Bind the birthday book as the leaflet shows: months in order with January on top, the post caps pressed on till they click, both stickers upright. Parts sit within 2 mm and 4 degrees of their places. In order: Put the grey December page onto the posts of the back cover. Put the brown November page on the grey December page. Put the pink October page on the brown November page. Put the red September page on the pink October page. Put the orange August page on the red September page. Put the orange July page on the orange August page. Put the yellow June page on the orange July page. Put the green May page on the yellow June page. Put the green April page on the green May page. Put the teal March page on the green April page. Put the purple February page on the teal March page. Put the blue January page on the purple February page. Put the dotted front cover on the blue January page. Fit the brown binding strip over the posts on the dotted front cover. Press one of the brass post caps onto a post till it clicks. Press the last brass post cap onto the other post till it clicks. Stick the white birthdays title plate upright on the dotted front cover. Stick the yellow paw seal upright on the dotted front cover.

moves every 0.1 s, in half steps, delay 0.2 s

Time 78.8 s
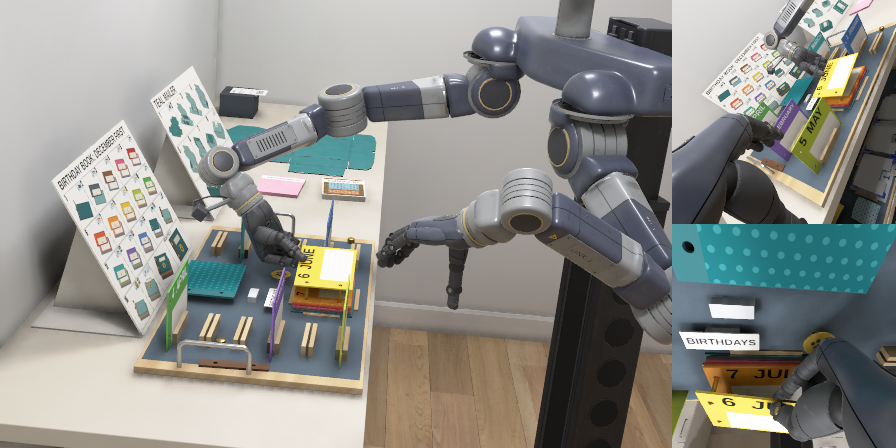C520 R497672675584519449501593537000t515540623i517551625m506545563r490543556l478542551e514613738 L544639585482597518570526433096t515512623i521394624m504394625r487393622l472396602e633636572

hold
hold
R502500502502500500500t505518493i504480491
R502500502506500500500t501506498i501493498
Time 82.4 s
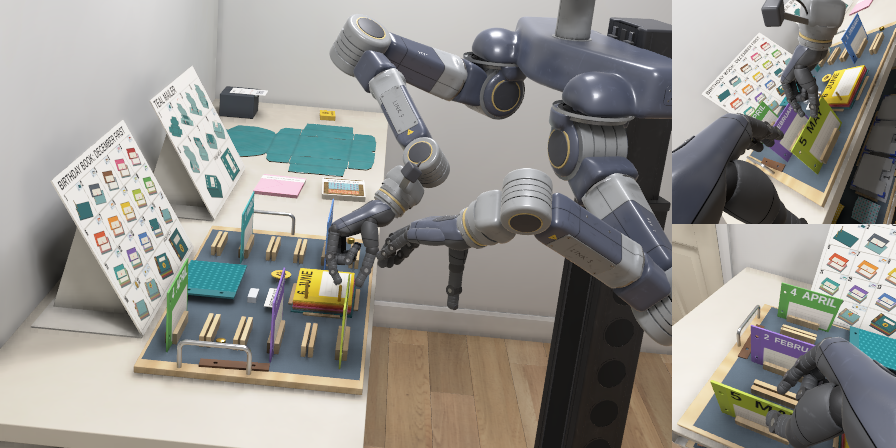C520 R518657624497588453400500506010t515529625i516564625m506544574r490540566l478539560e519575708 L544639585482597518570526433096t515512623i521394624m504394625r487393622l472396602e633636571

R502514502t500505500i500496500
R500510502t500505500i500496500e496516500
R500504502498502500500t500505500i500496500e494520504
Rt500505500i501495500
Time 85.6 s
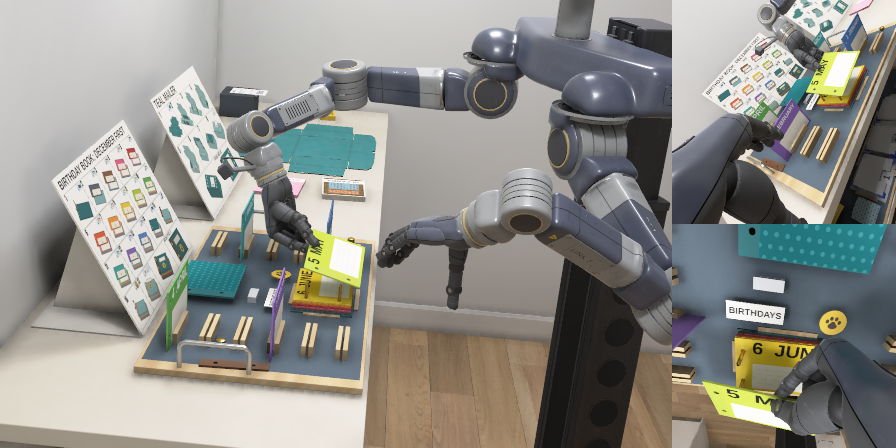C520 R502661671580532448480594527000t515543624i516554625m507545563r490542556l478541551e514603752 L544639585482597518570526433096t515512623i521394624m504394625r487393622l472396602e633636572

R489524517504508468500e498534458
R495514510501506480500e500524472
hold
hold
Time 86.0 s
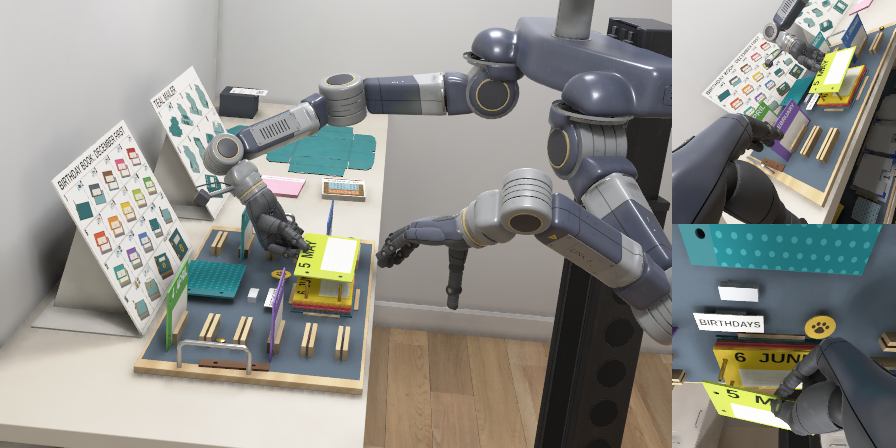C520 R498666675582514444505595530000t515543624i516554625m507545563r490542556l478541551e514609745 L544639585482597518570526433096t515512623i521394624m504394625r487393622l472396602e633636572

hold
hold
Rt505525489
hold
hold
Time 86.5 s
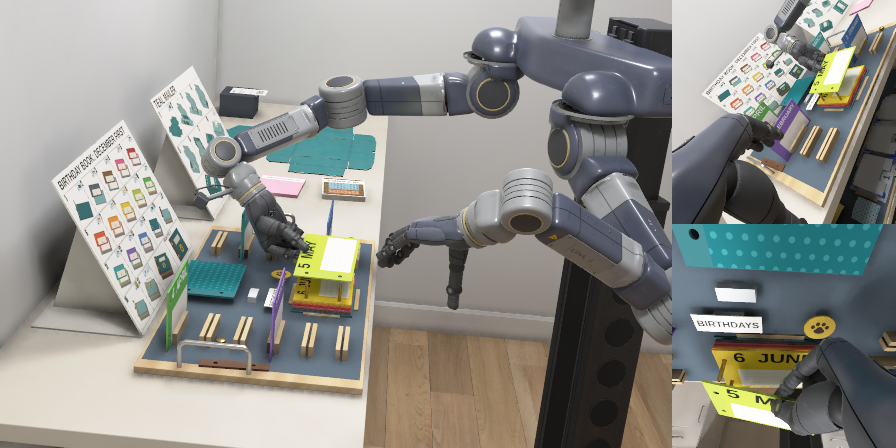C520 R498665675582513444506595530000t515543624i516554625m507545563r490542556l478541551e514610744 L544639585482597518570526433096t515512623i521394624m504394625r487393622l472396602e633636572

R500512500492494502500
R498522500486490503500
R500520500490492503500
R502514500
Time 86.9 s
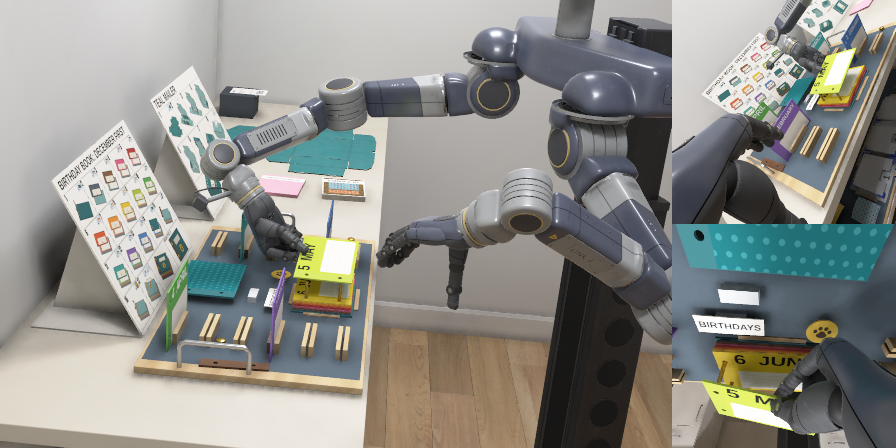C520 R498667675583511446504596527000t515543624i516554625m507545563r490542556l478541551e514611743 L544639585482597518570526433096t515512623i521394624m504394625r487393622l472396602e633636572

R502510500500500500500
R502510502504500500500
R502512502506500500500
R502512500508500498500
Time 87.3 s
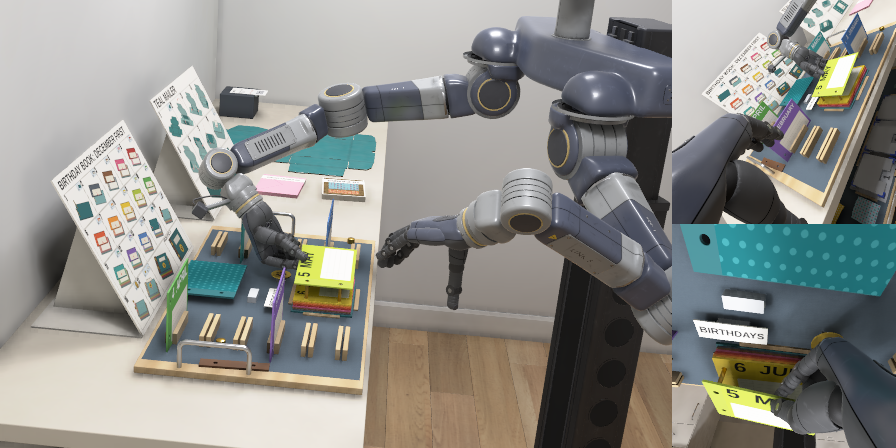C520 R498671675584511447503597524000t515543624i516554625m507545563r490542556l478541551e514613741 L544639585482597518570526433096t515512623i521394624m504394625r487393622l472396602e633636572

hold
hold
hold
R502500502502500500500t504519492i503481492
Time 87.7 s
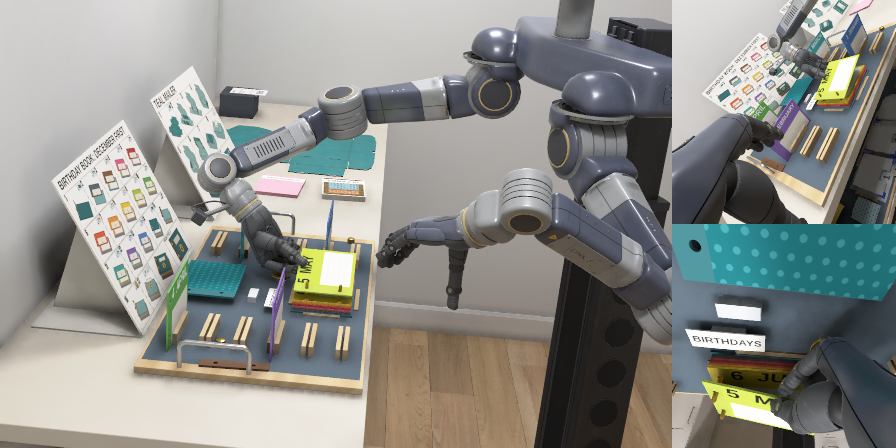C520 R498673675584512448504596529000t515543624i516554625m507545563r490542556l478541551e514614738 L544639585482597518570526433096t515512623i521394624m504394625r487393622l472396602e633636572

R502502502506500500500t501507498i501493498
R502500502t500499500i499501500
R500498504502500502500t499497500i497502499
R493496522501500510500t500497499i499503499
R484494541501500518500t500496500i499504500
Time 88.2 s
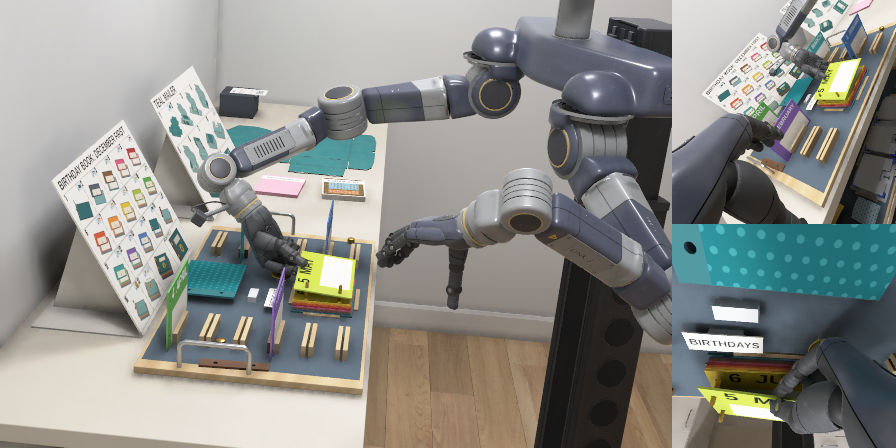C520 R498673675584514448503595531000t515541625i517556626m507545563r490542556l478541551e514614737 L544639585482597518570526433096t515512623i521394624m504394625r487393622l472396602e633636572

R478488539501500524500t501490500i499510500m500498503r500500503l500499501e499468546
R473484522500500530500t500491500i499508500m500499503r500499504l500498505e496462534
R466478492498496534500m500499507r500500505l500499504
R462472468498492534500t500497500i500499500r500500504l500499503
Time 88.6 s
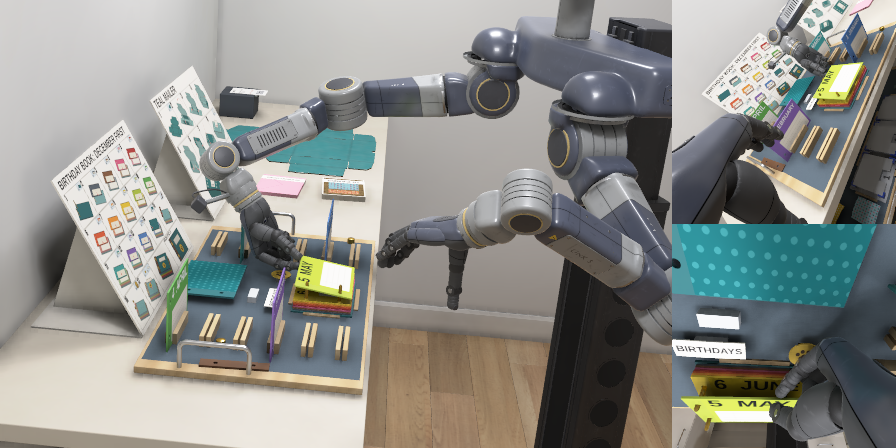C520 R494672681582524448492594532002t515536624i516561625m507545564r490542557l478541551e514609745 L544639585482597518570526433096t515512623i521394624m504394625r487393622l472396602e633637572

R459470452498492536500r500500503l501500502
R455470445498492536500m500500502
R455470443498492536500m500500502r500500502l501500502
R457470443496494536500m500500502r500500502l500500502e492468459
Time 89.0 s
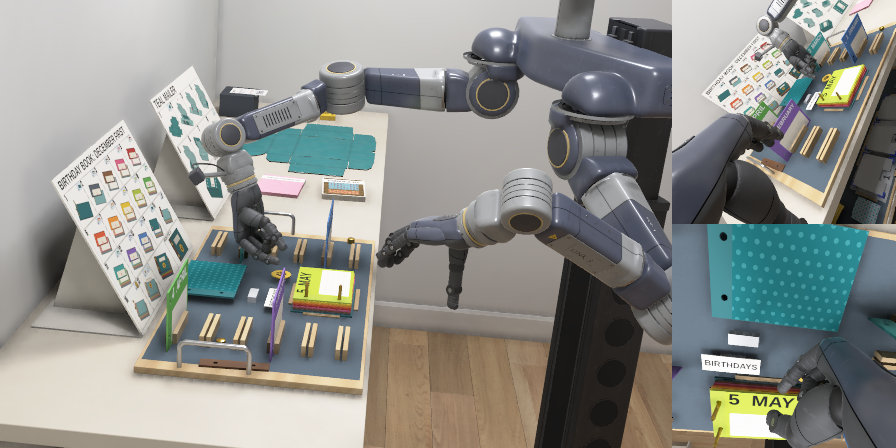C520 R485668675575545452466589530010t515530624i515565625m507543570r490542562l478540556e513602744 L544639585482597518570526433096t515512623i521394624m504394625r487393622l472396602e633636572

R459470444496494536500m500500502
R459470444498494538500m499500502r500499501l500500502
R459470446498494538500r500499501
R461472448496494536500
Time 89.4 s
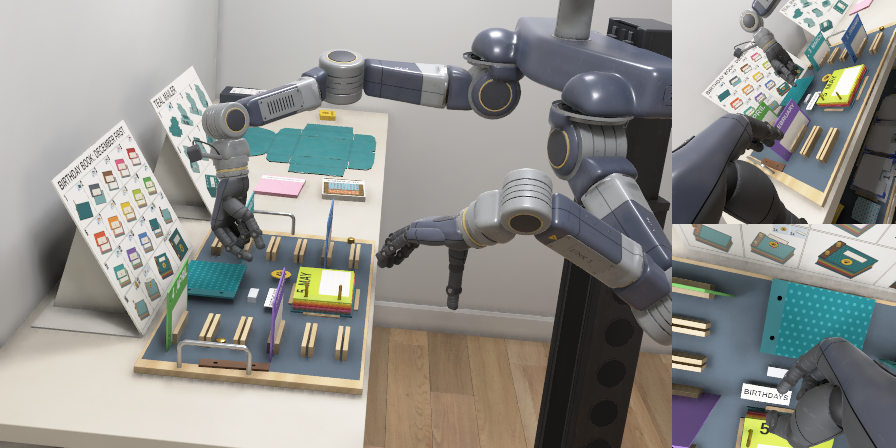C520 R475662662564563455442577525010t515529624i516564625m507543572r490542565l478540558e511595736 L544639585482597518570526433096t515512623i521394624m504394625r487393622l472396602e633637572

R463474448496494536500r500499501
R465478450496494536500
R467480452496494536500e504484470
R469482452496494536500e504482466
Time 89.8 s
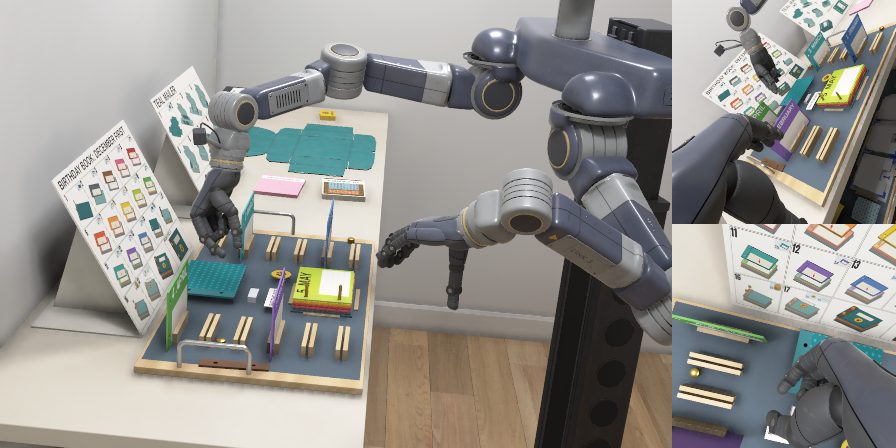C520 R465657650546577456421559520009t515529624i516564625m506543574r490541566l479539560e512591729 L544639585482597518570526433096t515512623i521394624m504394625r487393622l472396602e633636572

R469486454496494538500m500500501
R469492456496494538500
R472498460496494536500
R476506463496494536500
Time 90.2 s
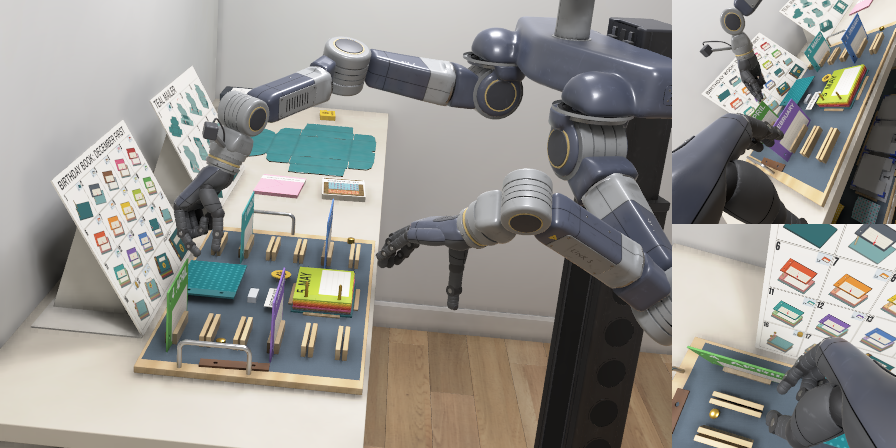C520 R456653638526586456407535514009t515529624i516564625m506543574r490540566l479539560e513588722 L544639585482597518570526433096t515512623i521394624m504394625r487393622l472396602e633637572

R482514471496494536500
R489520479496494534500
R495514490497496522500
hold
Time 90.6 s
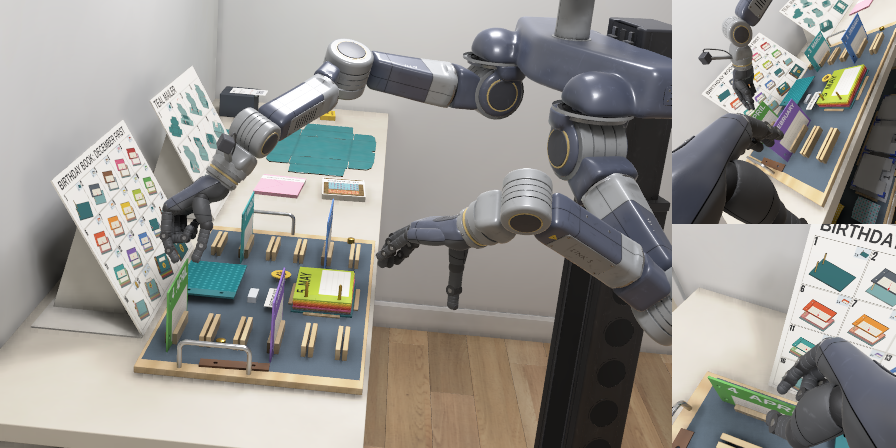C520 R449655630504589455401509508009t515529624i516564625m506543574r490540566l479539560e513588717 L544639585482597518570526433096t515512623i521394624m504394625r487393622l472396602e633636572

hold
hold
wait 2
R504498504
hold
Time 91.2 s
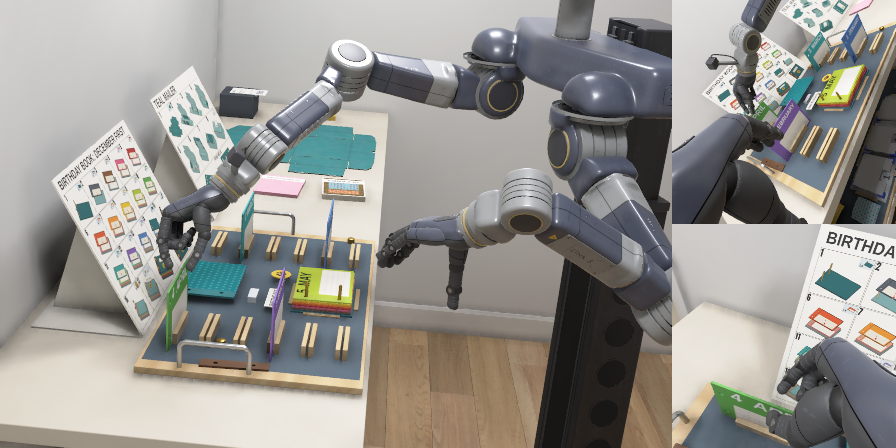C520 R448657628497588453400500506009t515529624i516564625m506543574r490540566l479539560e514588716 L544639585482597518570526433096t515512623i521394624m504394625r487393622l472396602e633636572

hold
hold
R504510504t500504500i500498500e502500496
R506520506i500497500
R504518504t500504500i500497500
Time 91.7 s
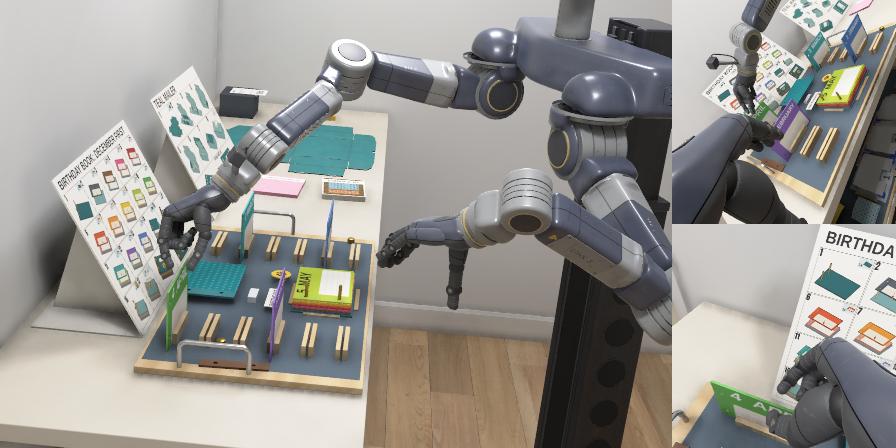C520 R448657628497588453400500507009t515529624i516564625m506543574r490540566l479539560e514588717 L544639585482597518570526433096t515512623i521394624m504394625r487393622l472396602e633636572

R502514504t500504500i500496500
R502508502t500504500i500496500
R502504502t500504500i500496500
Rt500504500i500496500
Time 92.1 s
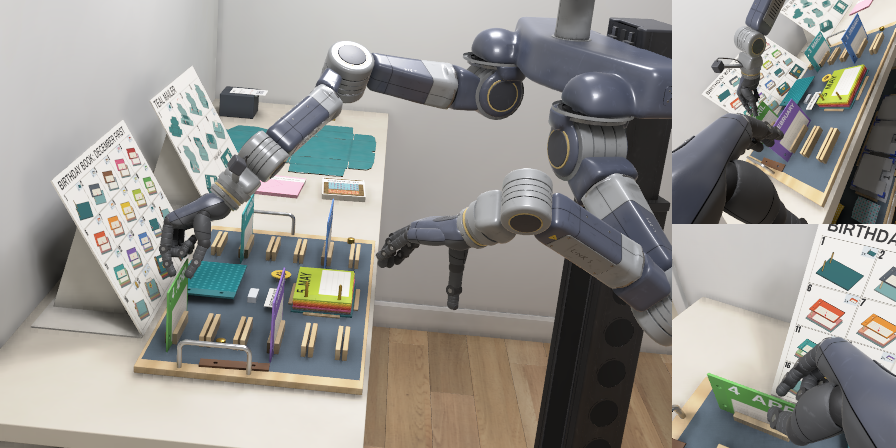C520 R449661629497588453400500506002t515534624i516560625m506543574r490540566l479539560e514590716 L544639585482597518570526433096t515512623i521394624m504394625r487393622l472396602e633637571

Rt500504500i501496500
Rt500504500i501496500
R502494502t500504500i501496500
R502476502t500504498i500496498
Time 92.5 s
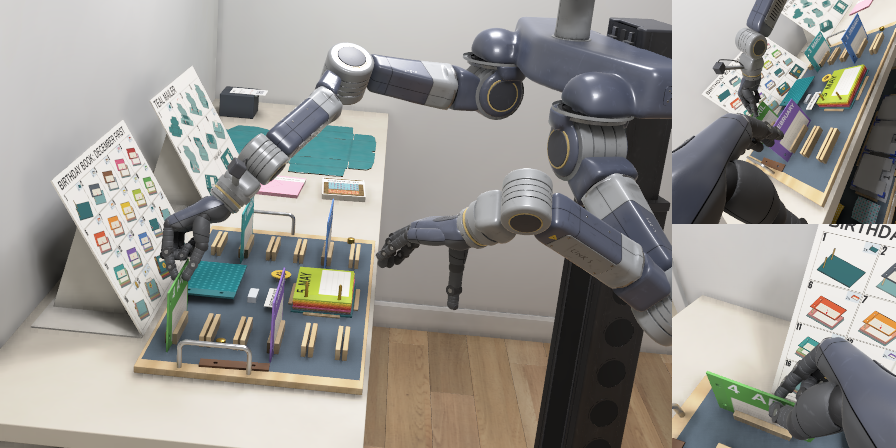C520 R449661629497588453400500507000t515539624i516556625m506543574r490540566l479539560e514590716 L544639585482597518570526433096t515512623i521394624m504394625r487393622l472396602e633637571

R504454504498500498500t501514494i502486494m500500497r500500497l500500498
R511440515499502486500t503523489i504477488
R521438525500504472500t503525488i505476488m500500497r500500497l501500497e499472522
R534448536500506466500t503524489m500500497r500500497
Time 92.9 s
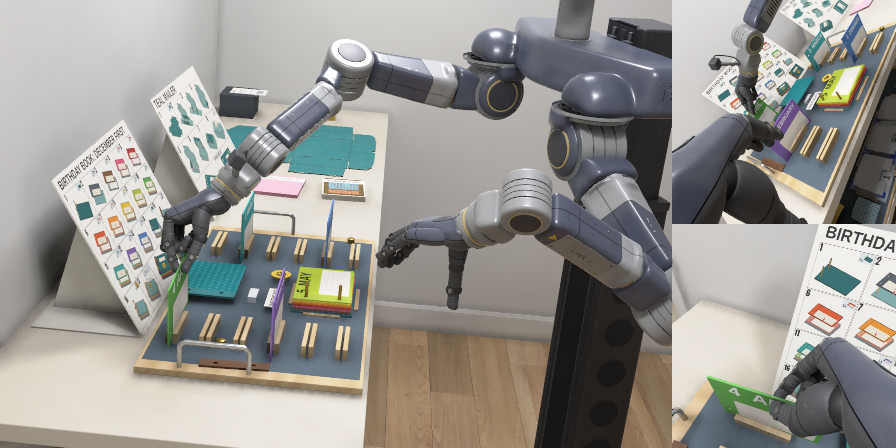C520 R449657629497588453400501507000t515540624i516554625m506543574r490540566l479539559e513588717 L544639585482597518570526433096t515512623i521394624m504394625r487393622l472396602e633637571

R544458543500506462500m500500497r500500497l501501498
R547466547500504462500m500500497r500500497l501500498
R549470549500504462500t504523489m500500497r500500497l500500498
R549474549502506460500
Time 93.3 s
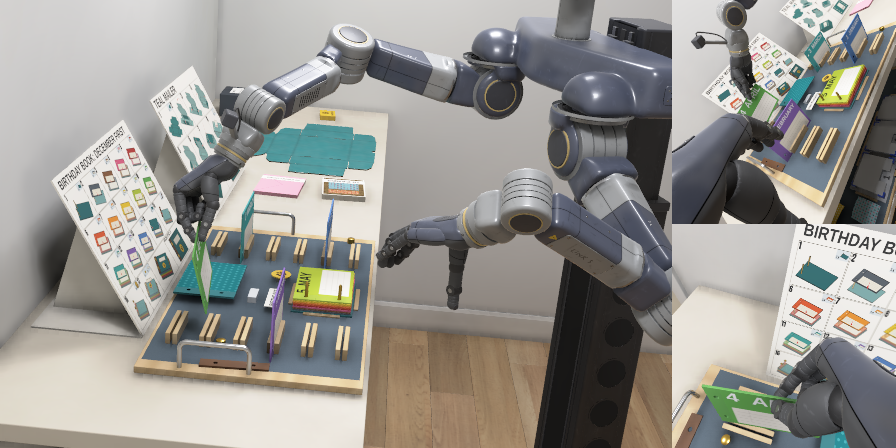C520 R456645635516587453404524511000t515542623i516553625m506543570r490540562l479540556e513581725 L544639585482597518570526433096t515512623i521394624m504394625r487393622l472396602e633637572

R549478549502506460500m500500497r500501497l500500498e500492526
R549482549502506462500
R547484549502506462500m501500497l500501498
R545492549502506460500
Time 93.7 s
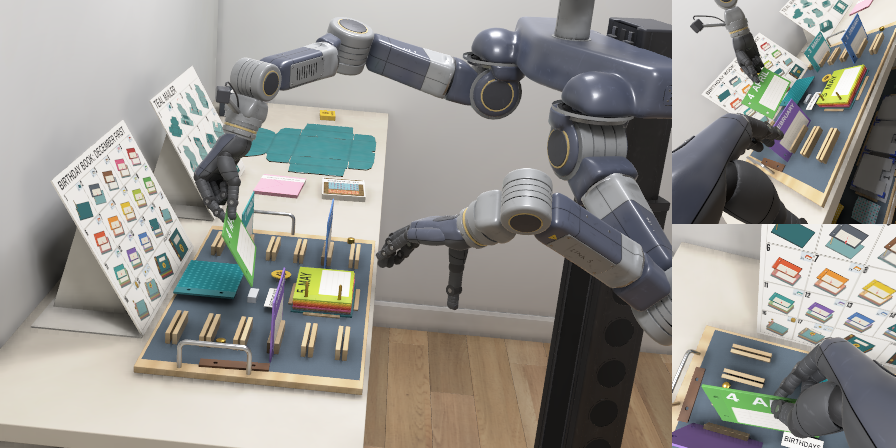C520 R469639647540578452417553516000t515542623i516553625m506544566r490540558l479540553e513579735 L544639585482597518570526433096t515512623i521394624m504394625r487393622l472396602e633636572

R543498547502506460500m500501498r499501499
R543506545502506460500e501514522
R543512545502506462500r500501499l500501499
R541520544502506462500
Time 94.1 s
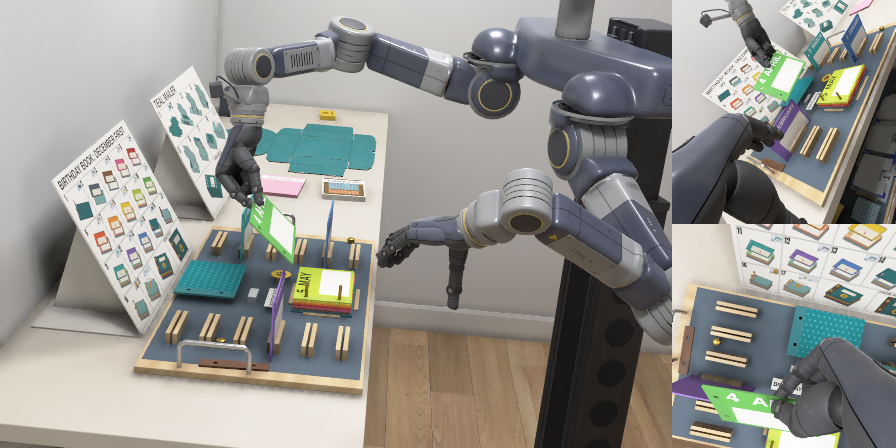C520 R478637655557566451434572520000t515542623i516553625m507544564r490541557l478541552e513580740 L544639585482597518570526433096t515512623i521394624m504394625r487393622l472396602e633637572

R539528544502506462500
R538538542504506462500r499501499
R538546540504506462500
R536558538502506462500e498550508
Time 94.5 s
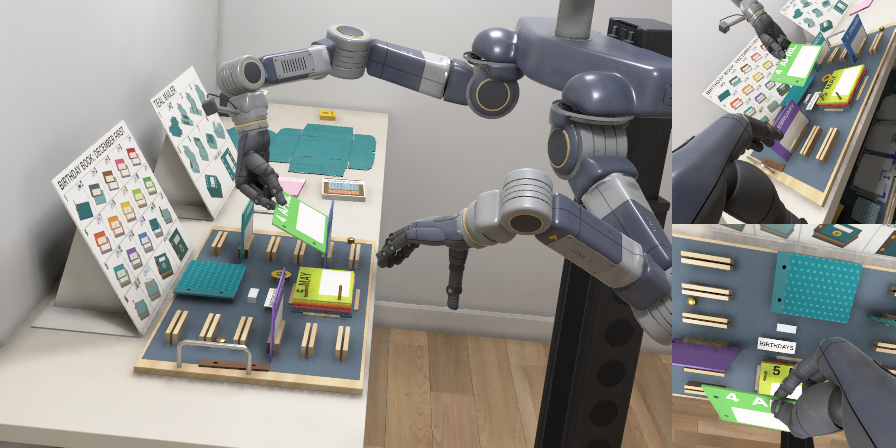C520 R487640665571548449458587525000t515542623i516553625m506545563r490542556l478542551e513586746 L544639585482597518570526433096t515512623i521394624m504394625r487393622l472396602e633636572

R534568534502506462500e498556500
R528572530504506466500e498558492
R523570523504504470500
R515558515501502476500
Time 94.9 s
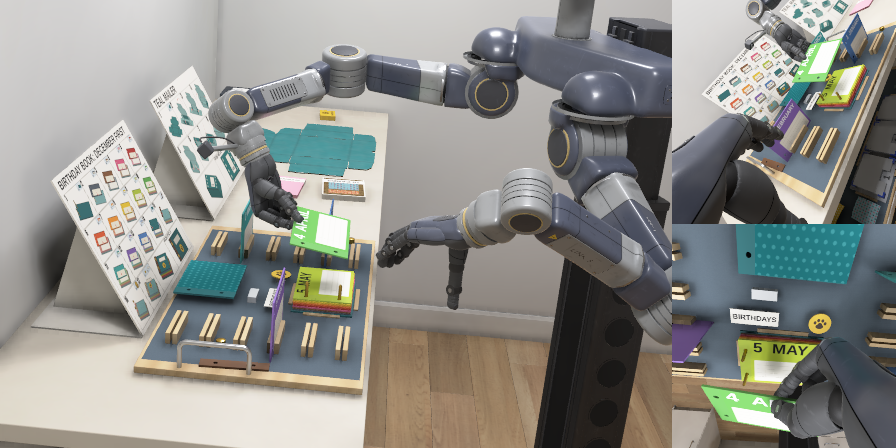C520 R496654673580525445490595529000t515542623i516553625m506545563r489542555l478542551e513600748 L544639585482597518570526433096t515512623i521394624m504394625r487393622l472396602e633636572

R510542509501502484500
R506520504502500492500
R502506502
hold
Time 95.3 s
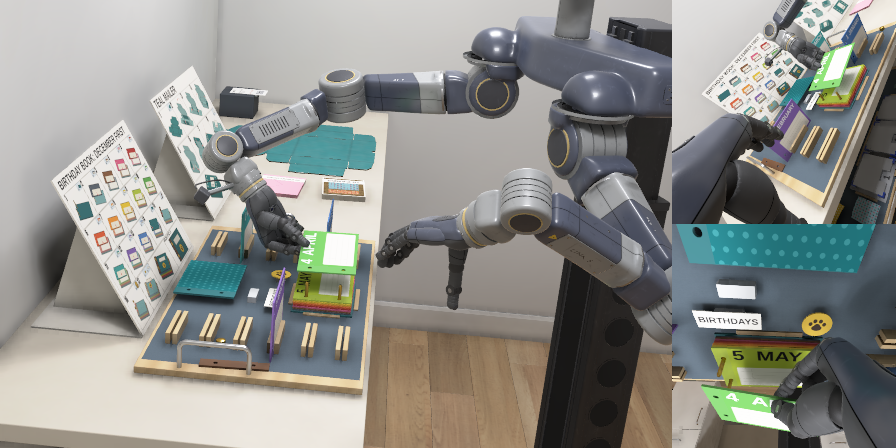C520 R498665676582513444505595530000t515542623i516553625m506545563r489542555l478542551e513608745 L544639585482597518570526433096t515512623i521394624m504394625r487393622l472396602e633636572

R502498502
hold
hold
hold
hold
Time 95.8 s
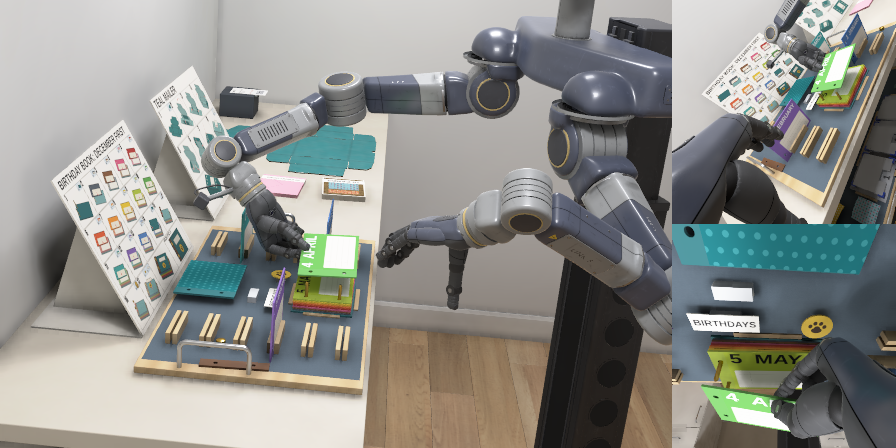C520 R499665676582513444506595531000t515542623i516553625m506545563r489542555l478542551e513608744 L544639585482597518570526433096t515512623i521394624m504394625r487393622l472396602e633636572

Rt505523490r500501500
R502498500
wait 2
R500500502498502500500
hold
